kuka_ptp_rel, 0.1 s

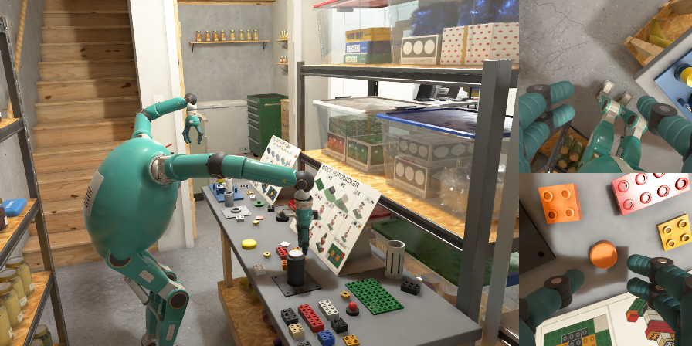R joints 108 104 -115 42 127 -79 -104, 365 -767 57, 1 0 -100, 53 85 1, 37, tips 0 -27 145, 12 27 146, -12 27 146. L joints 148 103 -94 113 -62 106 -16, 395 351 243, -1 0 -100, 51 -86 0, 55, tips 0 37 146, 12 -35 146, -12 -35 146. Torso joints 382. Base. Camera -364 -1797 683, 46 84 -27, 87 -49 -3

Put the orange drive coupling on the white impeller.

R: PTP_REL {A1 -1.00, A2 0.03, A3 -0.22, A4 0.57, A5 0.86, A6 1.02, A7 -0.10}
